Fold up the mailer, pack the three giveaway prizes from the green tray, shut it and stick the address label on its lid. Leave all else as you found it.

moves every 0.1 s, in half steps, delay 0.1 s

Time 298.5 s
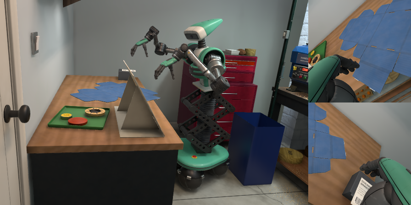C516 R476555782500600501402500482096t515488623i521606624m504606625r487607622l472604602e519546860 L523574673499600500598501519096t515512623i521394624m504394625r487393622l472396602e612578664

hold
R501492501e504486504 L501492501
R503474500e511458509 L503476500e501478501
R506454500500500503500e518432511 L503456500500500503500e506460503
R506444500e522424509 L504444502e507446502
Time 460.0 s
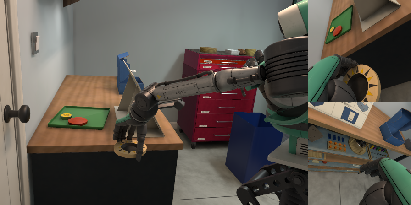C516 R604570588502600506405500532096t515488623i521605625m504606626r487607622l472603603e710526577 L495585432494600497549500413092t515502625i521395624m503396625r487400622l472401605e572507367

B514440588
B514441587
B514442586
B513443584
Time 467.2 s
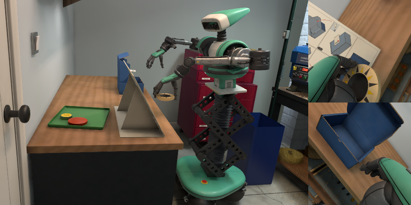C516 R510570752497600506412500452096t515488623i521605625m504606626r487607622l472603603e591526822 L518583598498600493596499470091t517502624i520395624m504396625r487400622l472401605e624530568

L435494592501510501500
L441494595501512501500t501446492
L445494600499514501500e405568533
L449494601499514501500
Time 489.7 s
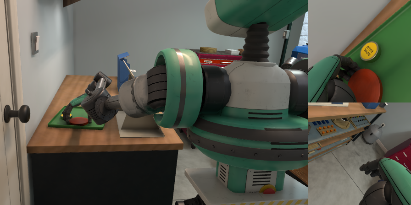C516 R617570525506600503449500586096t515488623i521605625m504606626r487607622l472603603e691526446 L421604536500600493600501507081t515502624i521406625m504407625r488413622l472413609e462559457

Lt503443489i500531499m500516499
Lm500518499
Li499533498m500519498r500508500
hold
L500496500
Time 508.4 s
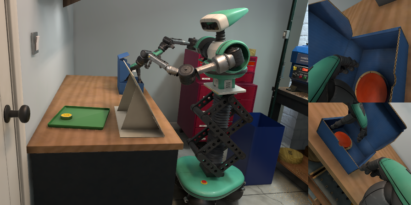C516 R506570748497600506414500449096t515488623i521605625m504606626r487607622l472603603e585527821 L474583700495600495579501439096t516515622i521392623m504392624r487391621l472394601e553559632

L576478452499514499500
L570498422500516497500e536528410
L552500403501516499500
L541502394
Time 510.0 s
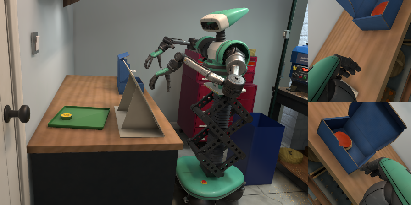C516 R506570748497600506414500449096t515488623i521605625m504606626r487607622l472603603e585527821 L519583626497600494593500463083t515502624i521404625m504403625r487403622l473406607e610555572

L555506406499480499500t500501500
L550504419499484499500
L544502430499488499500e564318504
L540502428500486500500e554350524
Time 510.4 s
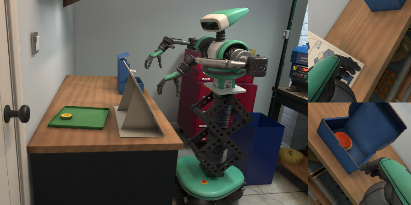C516 R506570748497600506414500449096t515488623i521605625m504606626r487607622l472603603e585527821 L530584609498600493597500474084t515503624i521404625m504403625r487403622l473406607e628522568

L543502414501482499500e554382535
L551504405501482499500
L552502400500482500500
L550502400500482500500
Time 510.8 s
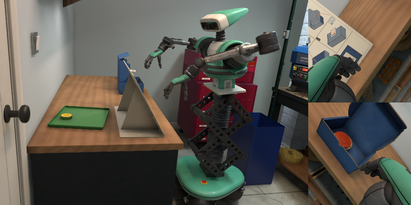C516 R506570748497600506414500449096t515488623i521605625m504606626r487607622l472603603e585527821 L539585590499600493599500487084t515503624i521404625m504403625r487403622l473406607e639501576

L548504402500482500500
L544504408499484499500
L527502443
hold
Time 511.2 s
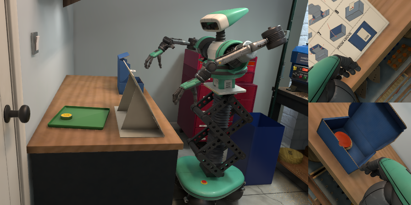C516 R506570748497600506414500449096t515488623i521605625m504606626r487607622l472603603e585527821 L548585572499600493600500497084t515503624i521404625m504403625r487403622l473406607e646498580

hold
L499500501500500500500
hold
hold
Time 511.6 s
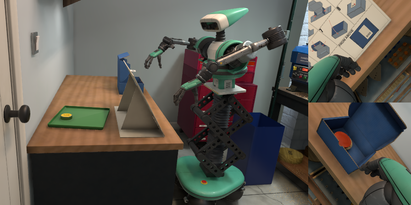C516 R506570748497600506414500449096t515488623i521605625m504606626r487607622l472603603e585527821 L548585572500600493600500497084t515503624i521404625m504403625r487403622l473406607e646498580

B500503500
B500508500
L501500499 B501515500
B501521500
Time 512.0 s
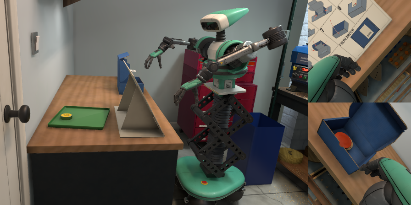C516 R507570744497600505414500449096t515488623i521605625m504606626r487607622l472603603e585527818 L548585569500600493600500497084t515503624i521404625m504403625r487403622l473406607e646498577

B502527500
B502532500
B502536500
B502541501
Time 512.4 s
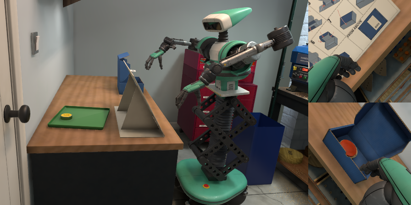C516 R508570732497600506414500449096t515488623i521605625m504606626r487607622l472603603e587527805 L550585557500600493600500497084t515503624i521404625m504403625r487403622l473406607e648498564

B502546501
B503550500
B503554500
B503557501
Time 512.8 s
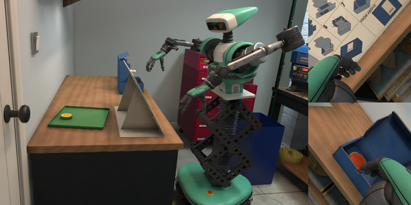C516 R511570712497600506414500449096t515488623i521605625m504606626r487607622l472603603e589527785 L553585536500600493600500497084t515503624i521404625m504403625r487403622l473406607e651498544

B503560501
B504562500
B504565500
B503566501
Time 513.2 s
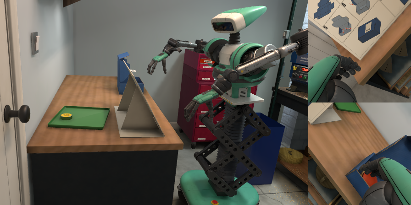C516 R514570683497600506414500449096t515488623i521605625m504606626r487607622l472603603e592527759 L556585507500600493600500497084t515503624i521404625m504403625r487403622l473406607e654498519

B503567501
B504567501
B504566500
B503565500
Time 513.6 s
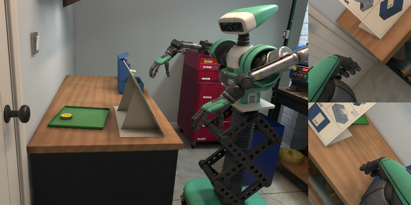C516 R517570658497600506414500449096t515488623i521605625m504606626r487607622l472603603e596527732 L560585482500600493600500498084t515503624i521404625m504403625r487403622l473406607e658498491

B503564500
B503563501
B504560501
B503558501
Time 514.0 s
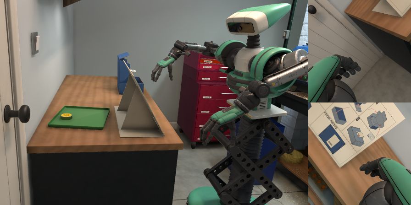C516 R521570632497600506414500449096t515488623i521605625m504606626r487607622l472603603e599527706 L564585456500600493600500498084t515503624i521404625m504403625r487403622l473406607e662498465

B503554500
B503550500
B503546500
B502542501
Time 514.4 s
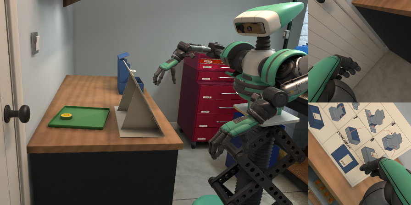C516 R523570611497600506414500449096t515488623i521605625m504606626r487607622l472603603e602527685 L566585435500600493600500498084t515503624i521404625m504403625r487403622l473406607e664498444

B502537500
B502531500
B501526500
B501520501
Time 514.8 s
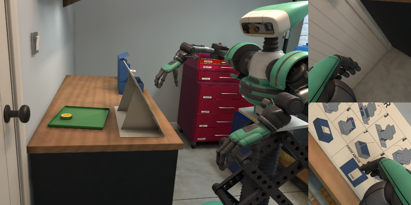C516 R525570596497600506414500449096t515488623i521605625m504606626r487607622l472603603e603527671 L568585420500600493600500498084t515503624i521404625m504403625r487403622l473406607e666498431

B501515500
B501509500
hold
hold
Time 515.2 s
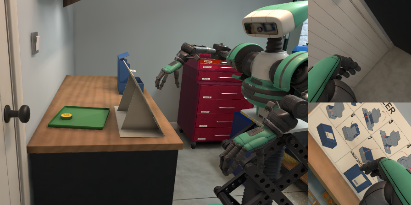C516 R526570592497600506414500448096t515488623i521605625m504606626r487607622l472603603e604527667 L569585417500600493600500498084t515503624i521404625m504403625r487403622l473406607e667498426

hold
hold
hold
hold
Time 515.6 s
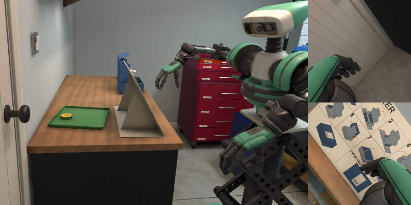C516 R526570593497600506414500448096t515488623i521605625m504606626r487607622l472603603e604527667 L569585418500600493600500498084t515503624i521404625m504403625r487403622l473406607e667498426

hold
hold
hold
B500501498
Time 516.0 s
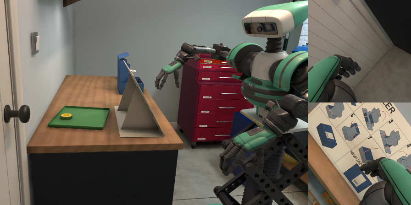C516 R526570593497600506414500448096t515488623i521605625m504606626r487607622l472603603e604527667 L569585418500600493600500498084t515503624i521404625m504403625r487403622l473406607e667498426

B500505493
B499510487
B499515481
B498519475
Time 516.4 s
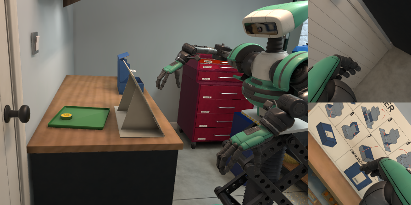C516 R528570594497600506413500451096t515488623i521605625m504606626r487607622l472603603e609527665 L565585417499600493600500495084t515503624i521404625m504403625r487403622l473406607e664498422

B498523468
B498527462
B498532456
B498536451
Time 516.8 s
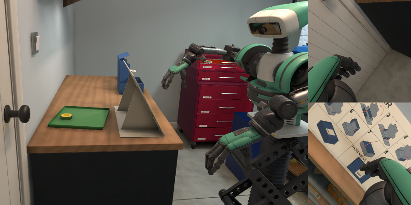C516 R537570595497600506408500461096t515488623i521605625m504606626r487607622l472603603e624527657 L555585415499600493599500484084t515503624i521404625m504403625r487403622l473406607e654498410

B498540446
B498543441
B498546436
B498549432
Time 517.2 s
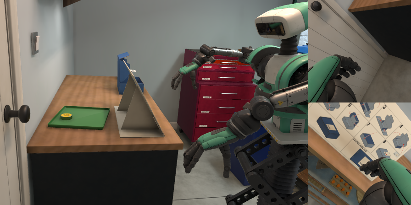C516 R551570594498600506403500477096t515488623i521605625m504606626r487607622l472603603e647527641 L539585414497600493595500468084t515503624i521404625m504403625r487403622l473406607e635498392

B498552429
B498555426
B499557423
B499559420
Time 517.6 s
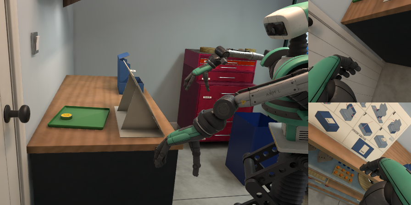C516 R568570590500600507400500498096t515488623i521605625m504606626r487607622l472603603e672527615 L518585416496600494586500449084t515503624i521404625m504403625r487403622l473406607e607498375

B499560418
B498561417
B498562416
B499562415
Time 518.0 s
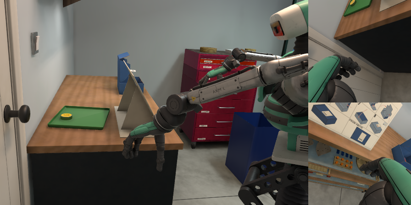C516 R585570582501600506402500522096t515488623i521605625m504606626r487607622l472603603e692527581 L495585425495600495571500430084t515503624i521404625m504403625r487403622l473406607e572498363

B499562415
B499561416
B498561417
B499560418
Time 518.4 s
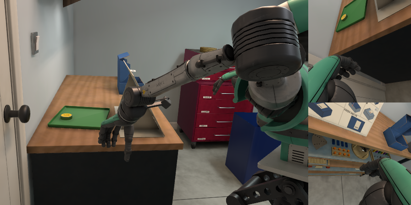C516 R600570569503600506411500545096t515488623i521605625m504606626r487607622l472603603e704527542 L475585439494600497552500414084t515503624i521404625m504403625r487403622l473406607e535498361

B498559420
B499557422
B498554425
B498552428
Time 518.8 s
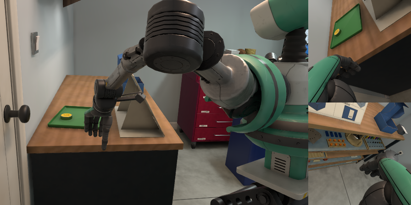C516 R611570554504600505423500564096t515488623i521605625m504606626r487607622l472603603e707527505 L460585455493600498531500405084t515503624i521404625m504403625r487403622l473406607e500498366

B498549433
B498547437
B498543441
B498540445
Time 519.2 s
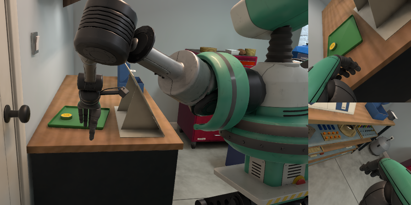C516 R618570539505600504438500578096t515488623i521605625m504606626r487607622l472603603e702527474 L449585473493600500511500401084t515503624i521404625m504403625r487403622l473406607e474498376

B498536451
B498532457
B498527462
B499523468
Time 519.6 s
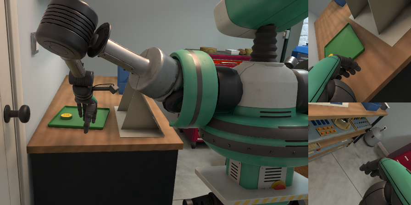C516 R620570529506600503448500585096t515488623i521605625m504606626r487607622l472603603e696527454 L445585485493600500499500400084t515503624i521404625m504403625r487403622l473406607e456498386

B499519474
B499515480
B499510486
hold
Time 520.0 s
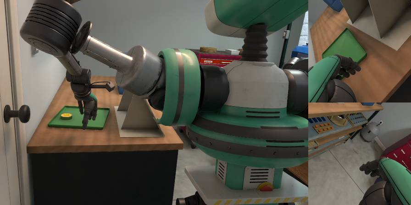C516 R621570526506600503452500588096t515488623i521605625m504606626r487607622l472603603e692527444 L444585490493600501494500400084t515503624i521404625m504403625r487403622l473406607e449498392

hold
hold
hold
hold
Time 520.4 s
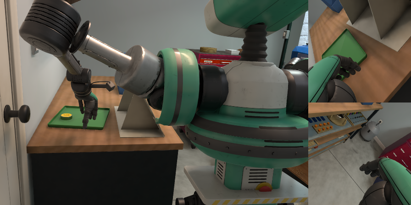C516 R622570525506600503452500588096t515488623i521605625m504606626r487607622l472603603e692527444 L444585490493600501494500400084t515503624i521404625m504403625r487403622l473406607e449498392

hold
hold
hold
L497500506i500502500r500501500l500499500
